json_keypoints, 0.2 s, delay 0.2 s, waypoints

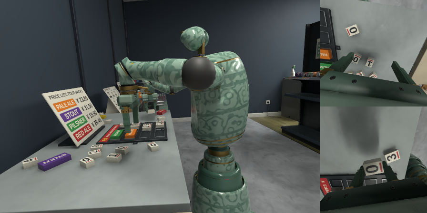R 433 -225 933, -1 -1 -100, -95 -31 2, 49. L 402 387 1003, 0 0 -100, 0 100 0, 110. Base. Camera 206 1041 1188, 12 -98 -18, -99 -11 -7
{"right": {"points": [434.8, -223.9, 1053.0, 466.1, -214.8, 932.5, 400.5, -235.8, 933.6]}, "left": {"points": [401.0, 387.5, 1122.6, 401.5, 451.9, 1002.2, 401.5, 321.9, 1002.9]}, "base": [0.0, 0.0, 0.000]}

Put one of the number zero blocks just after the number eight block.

{"right": {"points": [506.7, -108.3, 1041.3, 534.1, -105.3, 921.4, 479.7, -111.8, 921.3]}, "left": {"points": [401.6, 386.9, 1122.5, 401.4, 451.9, 1002.5, 401.4, 321.9, 1002.5]}, "base": [0.1, 0.2, -0.001]}
